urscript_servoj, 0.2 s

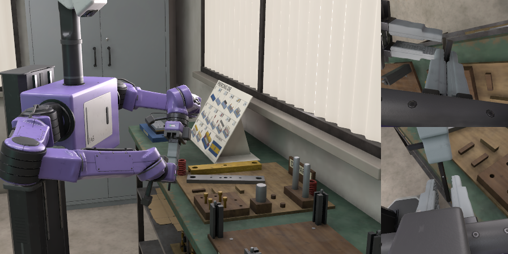R joints 95 72 70 130 -35 -39 -56, 379 -70 887, 0 86 -50, 100 1 1, 22. L joints 74 35 110 123 59 91 -122, 380 -29 920, 2 -49 -87, 0 87 -49, 5. Torso joints 656. Base. Camera 794 -1401 1404, -24 94 -25, 97 25 0
servoj([1.6515, 1.2543, 1.2232, 2.2686, -0.6080, -0.6862, -0.9813]) # right
rq_move(196) # right
servoj([1.2923, 0.6193, 1.9242, 2.1453, 1.0364, 1.5893, -2.1309]) # left
rq_move(240) # left
set_torso([0.656])
set_base([0.000, 0.000, 0.0000])

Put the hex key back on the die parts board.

servoj([1.6419, 1.2053, 1.2075, 2.2647, -0.6493, -0.6264, -0.9777]) # right
servoj([1.2924, 0.6187, 1.9245, 2.1459, 1.0365, 1.5893, -2.1300]) # left
rq_move(255) # left
set_base([0.000, 0.000, 0.0002])
